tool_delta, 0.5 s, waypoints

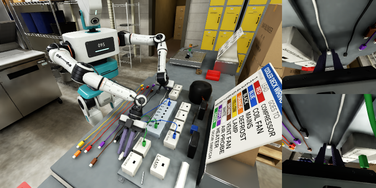R -103 580 380, -34 71 -62, 88 -1 -48, 22. L 205 580 945, 34 71 62, -88 0 48, 22. Base. Camera 599, -2 55 83, 100 3 0

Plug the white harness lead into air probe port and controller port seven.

R500500500500500500478 L500500500500500500478
